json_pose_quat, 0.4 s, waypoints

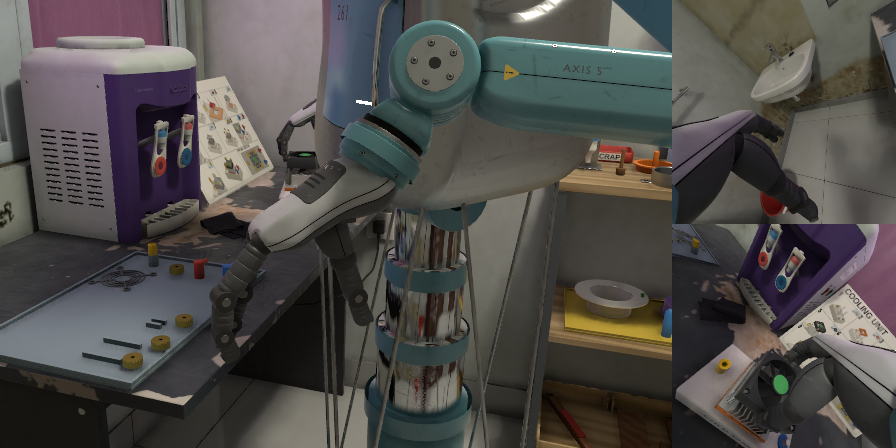R -66 -632 835, -1 0 -100, 89 -45 -1, 75, tips 15 2 125, 24 91 125, 6 91 125. L 350 340 921, 0 0 -100, -100 0 0, 96, tips 15 12 123, 21 -106 124, 4 -106 125. Base. Camera 533 788 1163, -41 -86 -31, -90 43 2
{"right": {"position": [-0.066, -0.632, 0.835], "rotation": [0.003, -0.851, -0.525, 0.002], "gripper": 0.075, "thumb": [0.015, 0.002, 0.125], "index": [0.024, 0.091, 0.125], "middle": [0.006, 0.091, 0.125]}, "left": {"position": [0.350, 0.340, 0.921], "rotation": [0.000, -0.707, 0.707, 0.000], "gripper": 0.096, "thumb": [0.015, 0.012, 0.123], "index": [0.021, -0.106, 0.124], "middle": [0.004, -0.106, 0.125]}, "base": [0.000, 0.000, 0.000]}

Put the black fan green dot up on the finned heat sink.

{"right": {"position": [-0.067, -0.632, 0.825], "gripper": 0.060, "thumb": [0.016, 0.022, 0.125], "index": [0.023, 0.081, 0.125], "middle": [0.006, 0.083, 0.124]}}
